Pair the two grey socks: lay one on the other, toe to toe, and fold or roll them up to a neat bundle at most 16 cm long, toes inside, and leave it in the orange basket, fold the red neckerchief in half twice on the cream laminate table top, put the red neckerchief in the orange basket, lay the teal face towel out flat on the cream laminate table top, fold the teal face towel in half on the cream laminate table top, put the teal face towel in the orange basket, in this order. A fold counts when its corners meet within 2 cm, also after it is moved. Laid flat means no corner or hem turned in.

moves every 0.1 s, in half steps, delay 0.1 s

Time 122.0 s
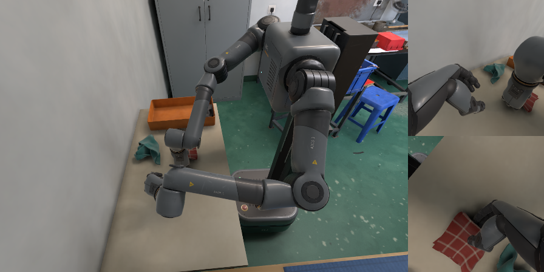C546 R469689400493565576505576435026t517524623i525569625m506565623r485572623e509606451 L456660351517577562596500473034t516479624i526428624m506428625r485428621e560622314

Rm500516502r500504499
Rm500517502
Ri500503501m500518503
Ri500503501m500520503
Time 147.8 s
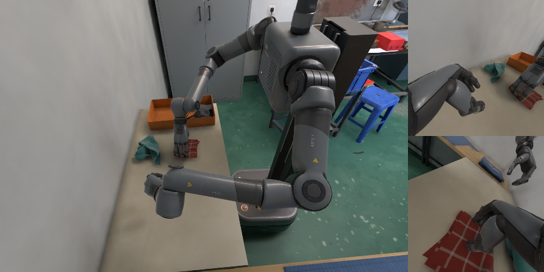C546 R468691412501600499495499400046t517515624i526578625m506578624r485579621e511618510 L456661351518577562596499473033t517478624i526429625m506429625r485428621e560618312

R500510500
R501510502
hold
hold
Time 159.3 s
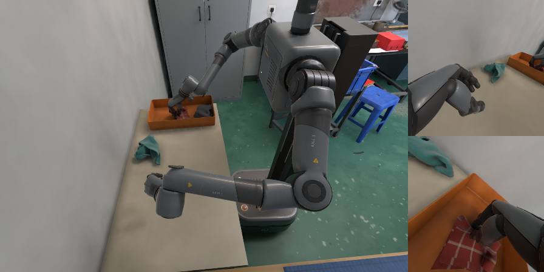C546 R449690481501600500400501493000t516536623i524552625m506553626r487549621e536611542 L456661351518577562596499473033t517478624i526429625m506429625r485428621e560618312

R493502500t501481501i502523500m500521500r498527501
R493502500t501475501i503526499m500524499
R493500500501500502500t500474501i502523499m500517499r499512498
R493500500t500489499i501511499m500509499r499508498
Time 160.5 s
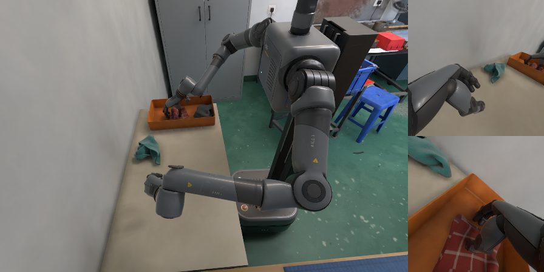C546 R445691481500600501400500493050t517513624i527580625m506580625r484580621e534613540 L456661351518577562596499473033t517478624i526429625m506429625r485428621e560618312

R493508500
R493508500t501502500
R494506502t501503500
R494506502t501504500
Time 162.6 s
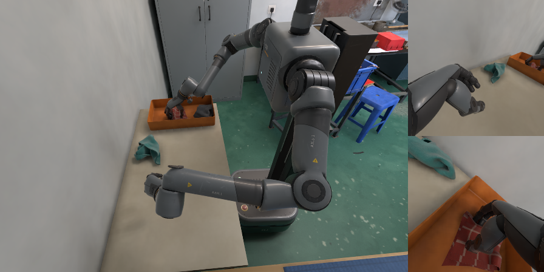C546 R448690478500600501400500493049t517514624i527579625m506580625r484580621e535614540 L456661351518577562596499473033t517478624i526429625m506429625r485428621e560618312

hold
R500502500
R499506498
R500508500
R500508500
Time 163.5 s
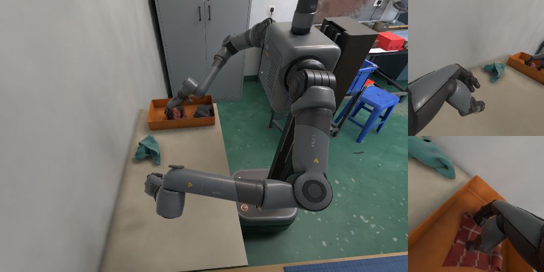C546 R448691478500600500400500493049t517513623i526579625m506580624r484580621e534614540 L456661351518577562596499473033t517478624i526429625m506429625r485428621e560618312

hold
R503508501t500494500i501507500m500507500r500505500
R506508501t500492500i501509500m500509500r499506500
R510508501t500491500i501509500m500510500
R510508501i501507500
R508508502t500496500m500505501
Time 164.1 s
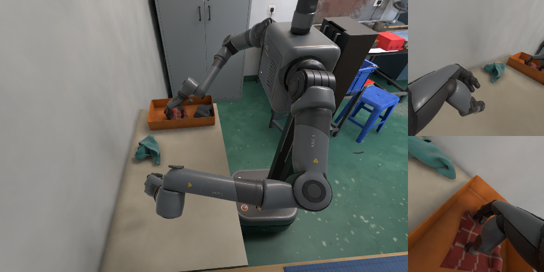C546 R449691478500600500400500493062t517508624i527587625m506586624r484585621e535614540 L456661351518577562596499473033t517478624i526429625m506429625r485428621e560618312

Ri500502500m500503501
Rt500504500i500498500m500500501r500497500
Rt501512500i499493500m500497500
Rt501520499i499489500m500494500
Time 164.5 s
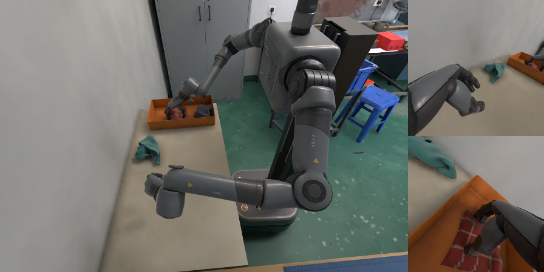C546 R450691478500600500400500493068t517505624i528590625m506589624r484586621e535614541 L456661351518577562596499473033t517478624i526429625m506429625r485428621e560618312

Rt501522498i499488500m500493500
Rt501515499m500493500r500496500
Rt500506499i500494500m500493500r501492500
Ri500495500m500494500r501491500
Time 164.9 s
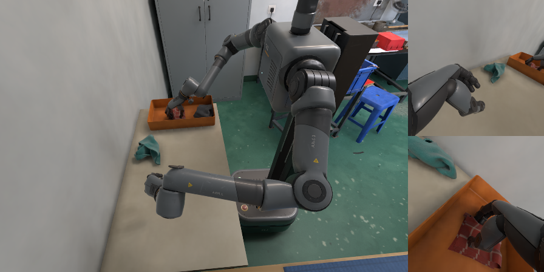C546 R449691478500600500400500493038t517526622i526579625m506583624r484583621e535614541 L456661351518577562596499473033t517478624i526429625m506429625r485428621e560618312

Rt500498500m500495500r501492500
Rm500496500r500495500
Rt500498501r500496500
Rt500498501
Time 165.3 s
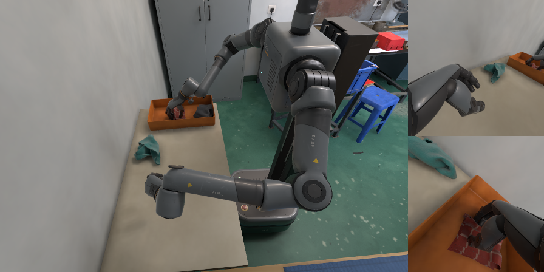C546 R449691478500600500400500493034t517526622i526576625m506577624r485573621e535614541 L456661351518577562596499473033t517478624i526429625m506429625r485428621e560618312

Rr500498500
Rr500498500
Rm500499500
Rt500498500
hold
hold
Rt500498501
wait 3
Rt500497500i500501500r500501500
Rt499491501i500505501m500505501r499507501
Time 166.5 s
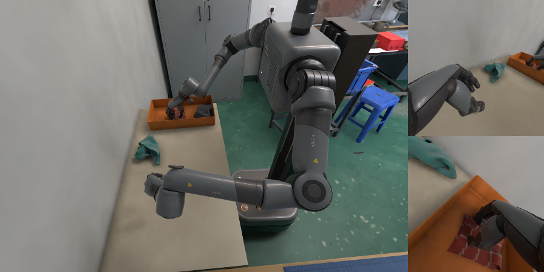C546 R449691478500600500400500493034t517524623i526575625m506575624r485569621e535614541 L456661351518577562596499473033t517478624i526429625m506429625r485428621e560618312

Rt499484500i501511500m500511500r499516500
Rt500482500i501513500m500513500r499516500
Rt500485500i501512500m500512500r499512499
Rt500489499i501509499m500508500
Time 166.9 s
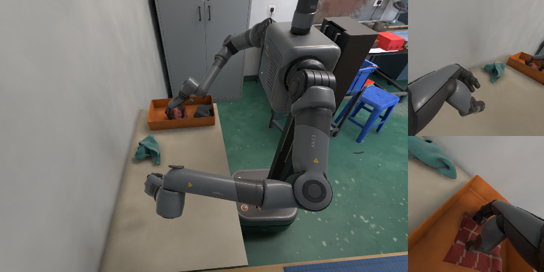C546 R450691478500600500400500493058t517510624i527585625m506585624r484584621e535614541 L456661351518577562596499473033t517478624i526429625m506429625r485428621e560618312

Rt500492499m500506500r500503500
hold
Ri500499500
Rt500500501m500502501r500499500
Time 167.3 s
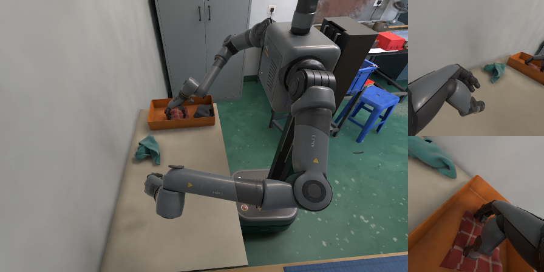C546 R450691478500600500400500493073t517501623i528591624m506590624r484589621e536614541 L456661351518577562596499473033t517478624i526429625m506429625r485428621e560618312

Rt500507501i500495501m500499501r500495500
Rt501513501i499493501m500497501
Rt501517500i499491500m500496500
Rm500495500r500497500
Rt500508500i500495500m500495500r500496500
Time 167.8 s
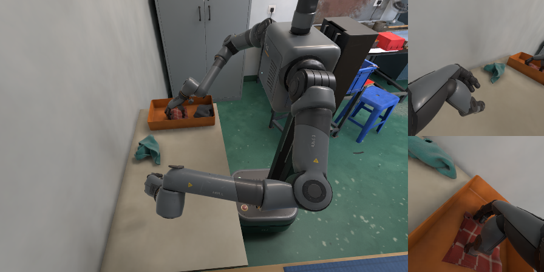C546 R450691478500600500400500493063t517507624i527586625m506588624r484584621e535614541 L456661351518577562596499473033t517478624i526429625m506429625r485428621e560618312

Rt500505500i500496500m500495500r501493500
Rt500502500m500495500r501493500
R498500501
R498494501t500501500r500496500
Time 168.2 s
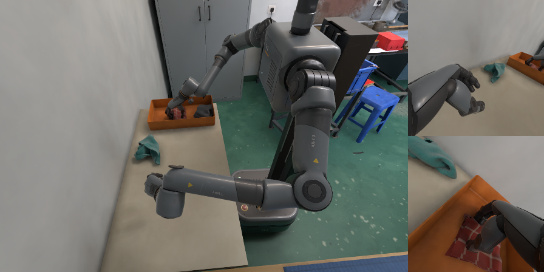C546 R450691478500600500400500493048t517515624i526579625m506581624r485578621e535614541 L456661351518577562596499473033t517478624i526429625m506429625r485428621e560618312

R501486502i500499500m500498501r500497500
R503468501
R503452501t500495500i500504500m500503500r499508500
R500452500t500490500i501510500m500509500r499513500
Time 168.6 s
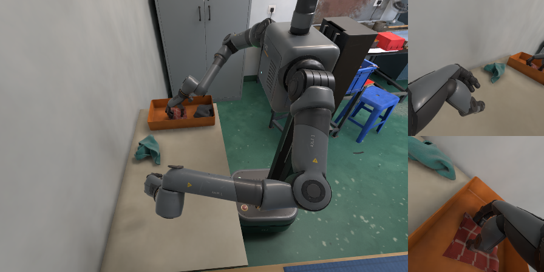C546 R450687478501600500400501493046t517516624i526578625m506579625r485574621e535612542 L456661351518577562596499473033t517478624i526429625m506429625r485428621e560618312

R500472500t500490500m500509500r499513500
R498490501r499508500
hold
R500498500t500503500i500497500m500497500r500498500
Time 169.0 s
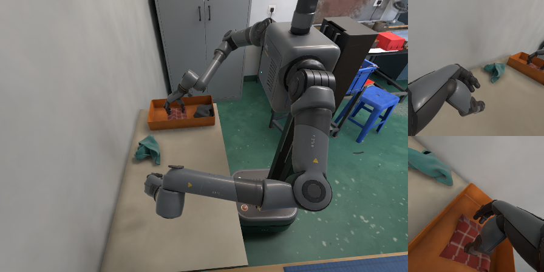C546 R450681479500600500400500493064t517506624i527587625m506587625r484587621e536609543 L456661351518577562596499473033t517478624i526429625m506429625r485428621e560618312

R502486499t500510500i499491500m500491500r501491500
R502470496t500512500i499488500m500488500r501489500
R500448493t500511500i499489500m500489500r501489500
R499428487t500505500i500497500m500498500
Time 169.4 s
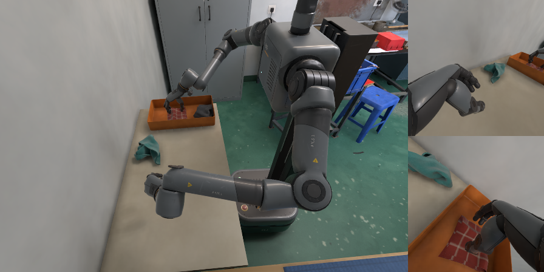C546 R450678478500600500400500493050t517513624i527580625m506580625r484581621e536608544 L456661351518577562596499473033t517478624i526429625m506429625r485428621e560618312

R492424465t500498500i500499500m500498500r500498500
R487434438500502500500t500502500i500498500m500498500r500498500
R479460414500504500500t501510498i499492499m500495499e440514453
R474486398502504499500t500502500i500499500m500498500e430526433
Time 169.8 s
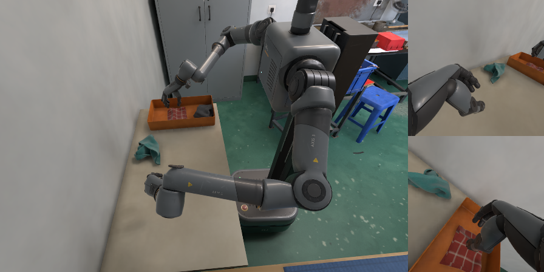C546 R449664473500600500400500494042t517517624i526576625m506576625r485575621e531604543 L456661351518577562596499473033t517478624i526429625m506429625r485428621e560618312

R471502391501504497500t500501500i500501500e430534419
R471504391500504500500i500503500e436530413
R472504392500504500500t500499500e442524409
R472502392500504500500e447518405
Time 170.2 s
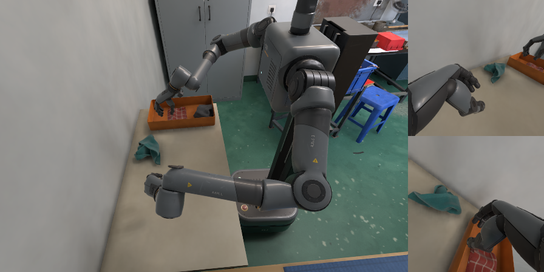C546 R443662448502600500400502497035t517521624i526573624m506573625r485573621e516610526 L456661351518577562596499473033t517478624i526429625m506429625r485428621e560618312

R474506391e454512401
R475508393498504501500e463508400
R479514400e472506404
R486524410e481506410
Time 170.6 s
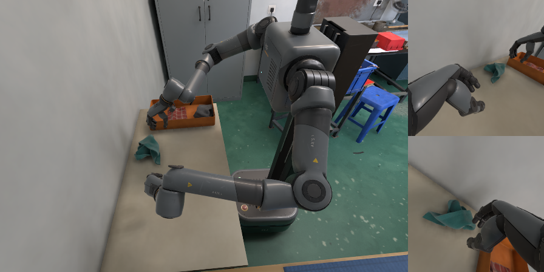C546 R438663428502600500400502499036t517521623i526574624m506573625r485573621e506613505 L456661351518577562596499473033t517478624i526429625m506429625r485428621e560618312

R493534417
R498538426498502501500
R502544432
R504544439
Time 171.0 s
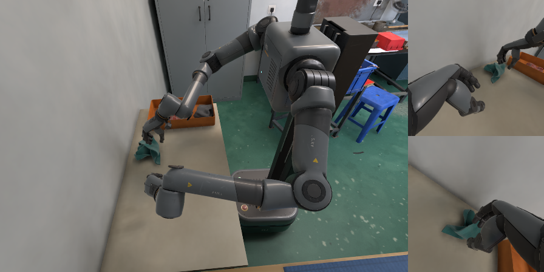C546 R435669406503600500400503501036t517521623i526574624m506573625r485573621e504615486 L456661351518577562596499473033t517478624i526429625m506429625r485428621e560618312

R503538453
R501524468
R502512485
hold
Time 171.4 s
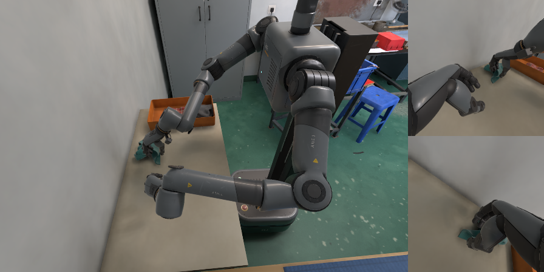C546 R436677396502600500400502502036t517521623i526574624m506573625r485573621e506616474 L456661351518577562596499473033t517478624i526429625m506429625r485428621e560618312

hold
hold
R498504501
R498522501
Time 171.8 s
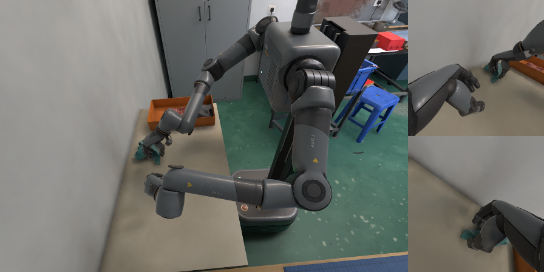C546 R436678395502600499400502502036t517521623i526574624m506573625r485573621e506617473 L456661351518577562596499473033t517478624i526429625m506429625r485428621e560618312

R498544504503498501500
R496552505
R495546503
R497534502
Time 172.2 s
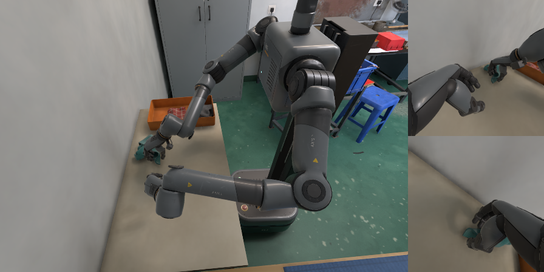C546 R435685395502600501400502501036t517521623i526574624m506573625r485573621e508619471 L456661351518577562596499473033t517478624i526429625m506429625r485428621e560618312

R498522501
R501512502
hold
R500502500
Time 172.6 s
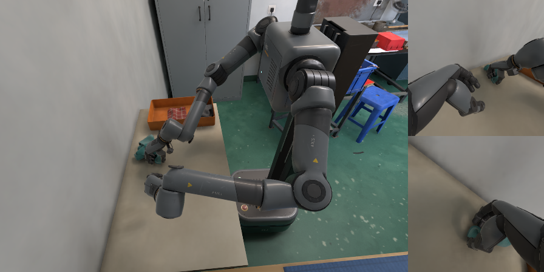C546 R435690396502600501400502501036t517521623i526574624m506573625r485573621e509620469 L456661351518577562596499473033t517478624i526429625m506429625r485428621e560618312

R500502500r500500499
hold
Rr500501499
Rr500501500
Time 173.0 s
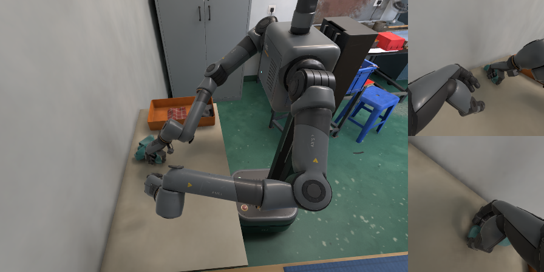C546 R435691396502600501400502501036t517521623i526574624m506573625r485573621e509621468 L456661351518577562596499473033t517478624i526429625m506429625r485428621e560618312

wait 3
R500502500
Rr500500501
R500504500
hold
hold
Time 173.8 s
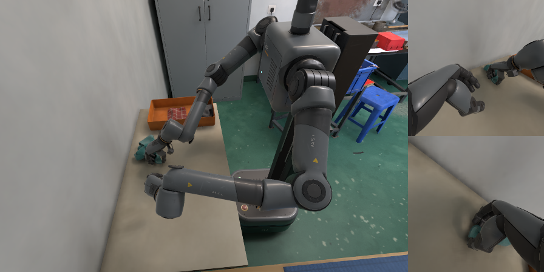C546 R435691396502600501400502501036t517521623i526574624m506573625r485573621e510621468 L456661351518577562596499473033t517478624i526429625m506429625r485428621e560618312

Rr500501500
hold
hold
hold
R500502500
hold
Rm500501499
hold
hold
hold
R500502500
Rm500500501
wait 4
R500504500t500505500i500496500m500495500r500495500
hold
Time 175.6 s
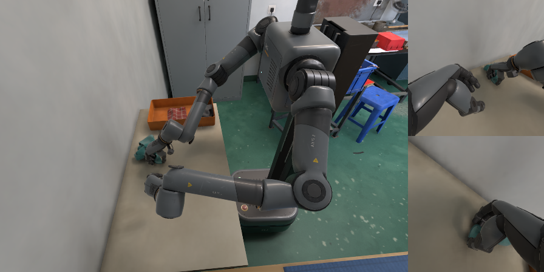C546 R435692396502600501400502501036t517521623i526574624m506574625r485574621e510621468 L456661351518577562596499473033t517478624i526429625m506429625r485428621e560618312

R500502500m500495500r500495500
Rt500504500i500497500m500495500r500495500
Ri500497500m500495500r500495500
Rt500504500i500497500m500495500r500495500
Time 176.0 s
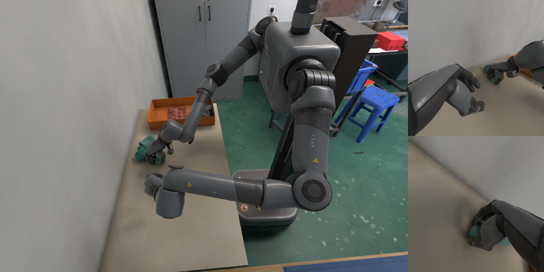C546 R435692396501600501400501501026t517526623i526569624m506568625r486568621e510621468 L456661351518577562596499473033t517478624i526429625m506429625r485428621e560618312

Ri500497500m500495500r500495500
R501504502t500504500i500497500m500495500r500495500
Rt500504500i500497500m500495500r500496500
R500502500t500504500i500496500m500495500r500496500
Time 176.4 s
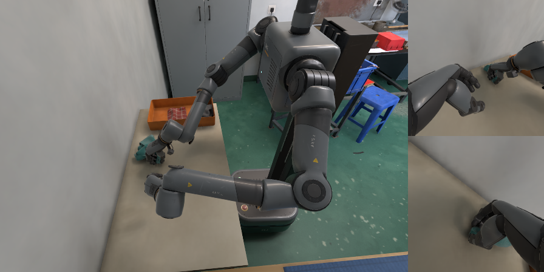C546 R435692396502600501400502501018t517529624i525566624m506562625r486562621e510621468 L456661351518577562596499473033t517478624i526429625m506429625r485428621e560618312

Rt500504500m500495500r500496500
Rt500505500i500496500m500495500r500496500
Rt500505500i500496500m500495500r500496500
Rt500506500m500495500r500496500
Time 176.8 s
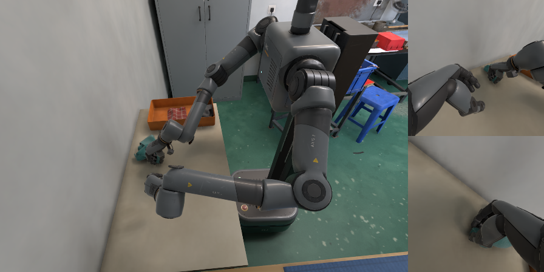C546 R435692396502600501400502501010t517532624i525562624m506557625r486557621e510621468 L456661351518577562596499473033t517478624i526429625m506429625r485428621e560618312

Rt500507499i500496500m500494499r500496500
Rt500503499i500495500m500499499r500496500
Rr500496500
Ri499494500r500496500
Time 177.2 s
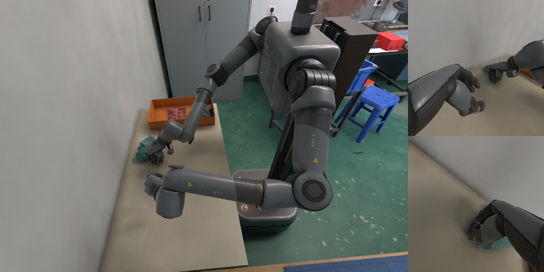C546 R435692396502600501400502501006t517533625i524558625m506555625r487553621e510621468 L456661351518577562596499473033t517478624i526429625m506429625r485428621e560618312

R501502502i499494500r500495500
Ri499494500
Ri499493498
R500504500t501516495i499492496m500496498
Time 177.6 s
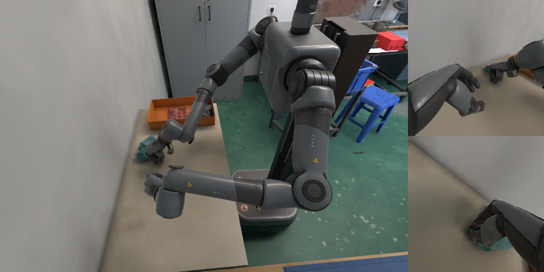C546 R435692396502600501400502501005t517532624i524554626m506555625r487549621e510621468 L456661351518577562596499473033t517478624i526429625m506429625r485428621e560618312

Rt503529489i499486493m500492497
R500502500t505540481i498481490m500489495
hold
Rt505539482
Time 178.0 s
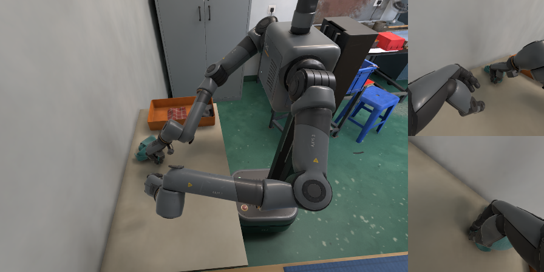C546 R435692396502600501400502501002t517533624i524550625m506554624r487548621e510621468 L456661351518577562596499473033t517478624i526429625m506429625r485428621e560618312

hold
hold
Ri498478489
R500494500
R498480501
